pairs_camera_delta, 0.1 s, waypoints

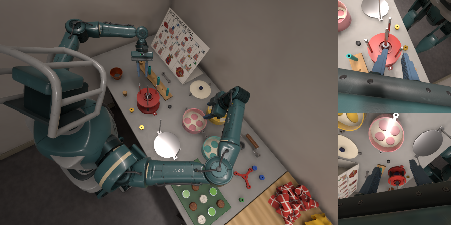R 191 -9 866, -37 26 89, -33 86 -39, 64. L -145 -210 972, -3 94 34, -100 0 -9, 31. Base. Camera 1020, 9 -43 -90

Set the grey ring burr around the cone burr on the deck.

R: position x=+39 y=+30 z=+23 rotation rx=-0.5 ry=+3.3 rz=+16.7 | L: position x=-38 y=-25 z=+17 rotation rx=-0.5 ry=-0.7 rz=+0.3 | base forward=+0 left=+0 turn_left=+0.0
